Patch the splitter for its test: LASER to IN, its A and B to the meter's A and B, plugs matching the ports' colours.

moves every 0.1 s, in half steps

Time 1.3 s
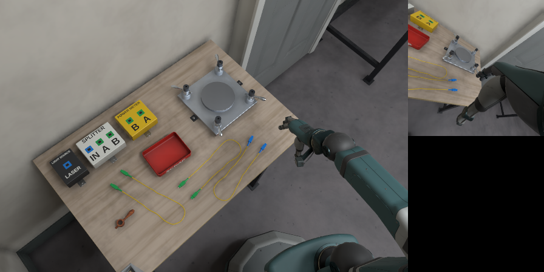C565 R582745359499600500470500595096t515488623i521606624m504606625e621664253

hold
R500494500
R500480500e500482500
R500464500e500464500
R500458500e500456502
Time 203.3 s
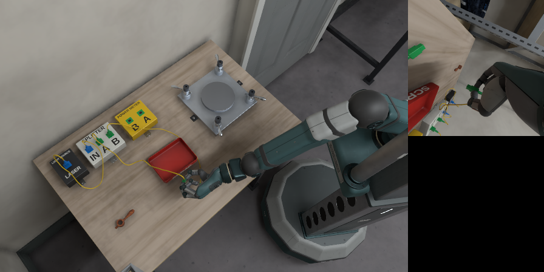C565 R497769331414535537460500408002t518534607i518557608m507545562e614686355

B500500547
B500500535
B500500520
R500500502
R500500504
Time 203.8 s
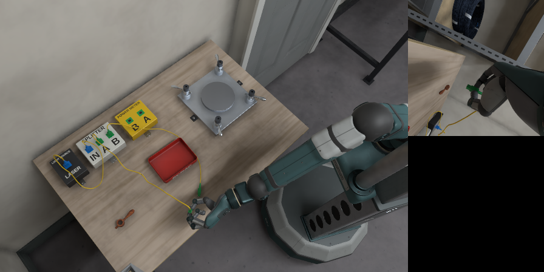C565 R501769310411535528471500404002t518534607i518557608m507545562e615686348

hold
hold
hold
hold
R492502536500506500500
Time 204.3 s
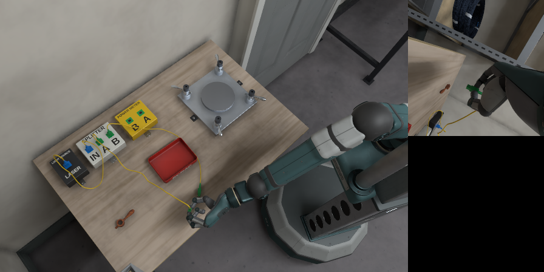C565 R501769312411535528470500405002t518534607i518557608m507545562e615686348

R483504572498512502500
R479504598498516502500
R477506610498518502500
R475504616498518502500
R473506618498520502500
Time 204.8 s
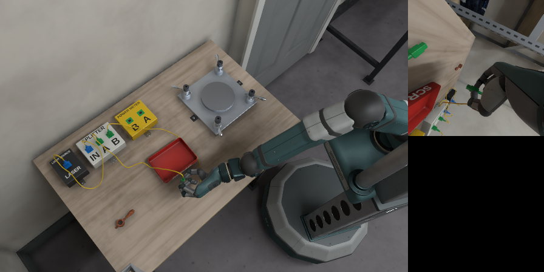C565 R495770339416534541456498410002t518534607i518557608m507545562e612686357

R471506620500520502500
R469504618500518502500t500509496i502491494
R463502616498518502500t500508497i502491495
R457502612498518502500t500509496i502491494
R451500604500516502500
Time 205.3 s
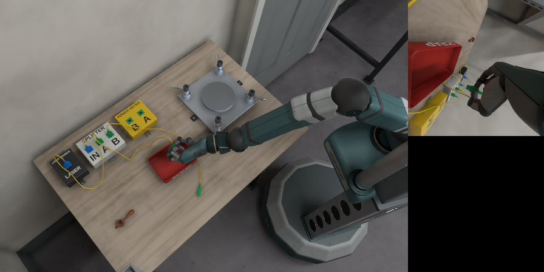C565 R485771370423534554441496419002t517534607i519557608m507545562e607690368

R447498593500514500500t501511495i502489493
R439494585500512500500t501512494i502488492
R435492581500512500500t502514493i503486491
R431492577500510500500t502515491i502485489
R431490573500510502500t502517490i501484488
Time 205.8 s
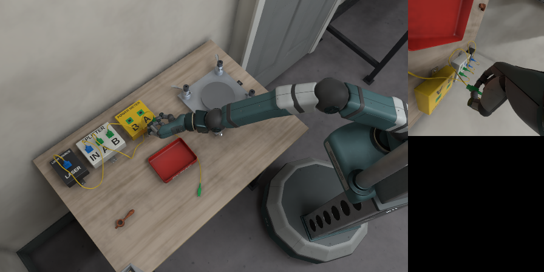C565 R468770392430534563432496426001t518534607i519556608m507545562e600702376

R435494569500508502500
R443500563500508500500i504484489
R457510556500506500500
R470518546500506502500
R482524534
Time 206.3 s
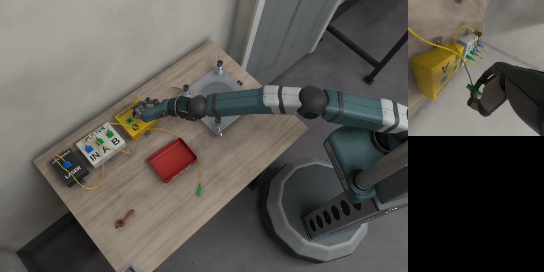C565 R456772408434534567428496431001t518534607i519556608m507545562e594723383

R490526520
R496516508500500500500
R500506502500500500500
hold
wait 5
R500500500
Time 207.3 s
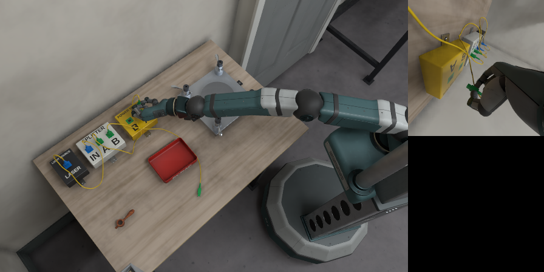C565 R455775410435534568427496432001t518534607i519556608m507545562e594729384

hold
hold
hold
R502518500
R502536502502500498500
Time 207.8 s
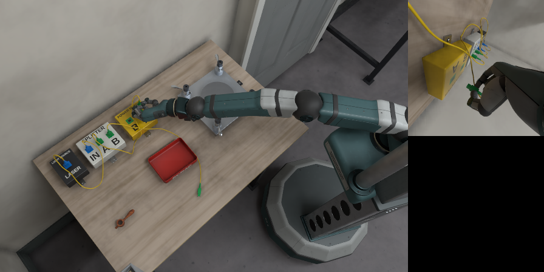C565 R455778410435534568427496432001t518534607i519556608m507545562e593730384

R502542502
R502534502
R502524502
R500516502
R500510500
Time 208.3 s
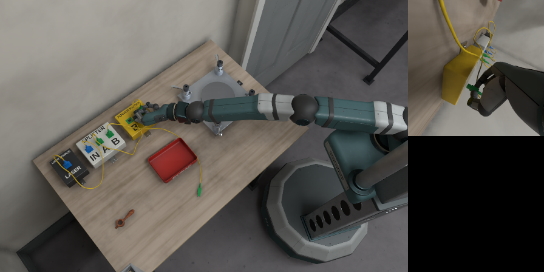C565 R456785410435534568427497432001t518534607i519556608m507545562e593737384

R500506500
hold
R500504498
hold
R498504498
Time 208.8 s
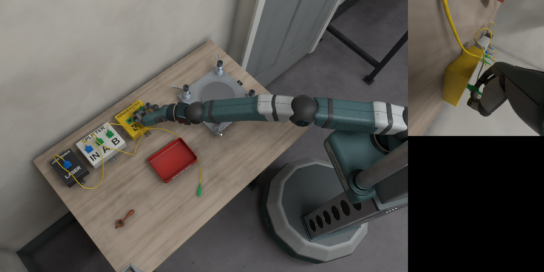C565 R455786410435534568427497432001t518534607i519556608m507545562e593738384

R498504498
R498504498
R498504498
hold
hold
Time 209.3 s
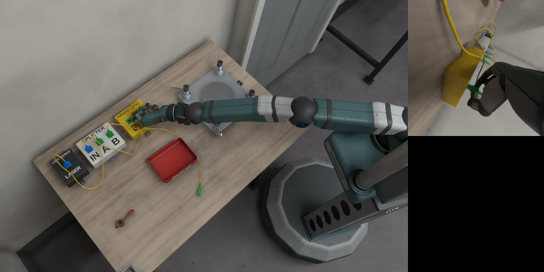C565 R455786410435534568427497431001t518534607i519556608m507545562e593740384

R500504496500500498500
hold
R498506498
hold
R500506500
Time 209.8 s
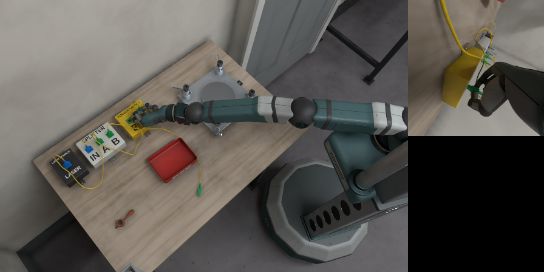C565 R455786410435534568427497431001t517534607i519556608m507545562e593741384

hold
hold
Rt503521486i504481487
R500506500t504526481i506477482
R500508502i506477481
Rt505527480i506476480
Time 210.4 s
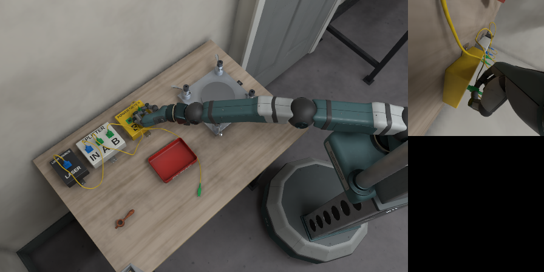C565 R455786410435534568427497431001t517535607i518556608m507545562e593741384

R502510500
R502510498t504527480
R500512500
hold
R500514500
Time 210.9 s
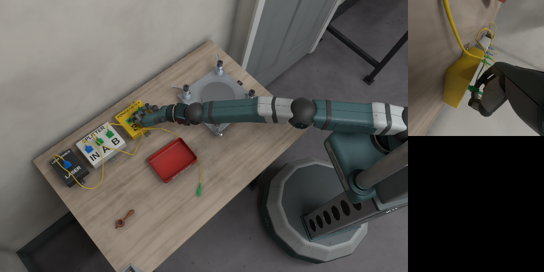C565 R455786410435534568427497431001t516535607i518557608m507545562e593742384

hold
R502516500
hold
hold
R500508502
